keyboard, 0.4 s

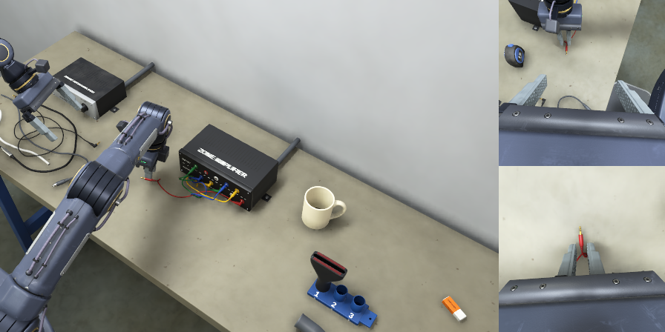R -240 1190 992, -14 99 3, 25 1 97, 16. L -439 996 993, 58 79 -20, -32 0 -95, 110. Camera 1233, 3 76 65, 100 -3 0

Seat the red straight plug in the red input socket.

R> a3 f12
